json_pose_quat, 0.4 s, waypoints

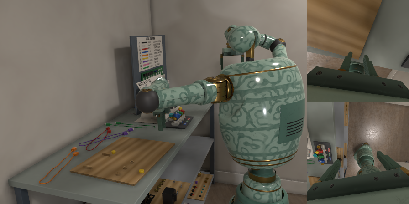R 408 -236 332, 0 0 -100, -57 -82 0, 110. L 330 354 98, 1 -1 -100, 60 -80 1, 34. Base. Camera -746 1047 537, 83 -50 -23, -53 -85 -6
{"right": {"position": [0.408, -0.236, 0.332], "rotation": [0.002, -0.955, 0.298, 0.001], "gripper": 0.110}, "left": {"position": [0.330, 0.354, 0.098], "rotation": [0.005, 0.948, 0.318, 0.004], "gripper": 0.034}, "base": [0.000, 0.000, 0.000]}

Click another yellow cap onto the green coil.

{"left": {"position": [0.237, 0.466, 0.086], "rotation": [-0.001, 0.948, 0.318, 0.003]}}
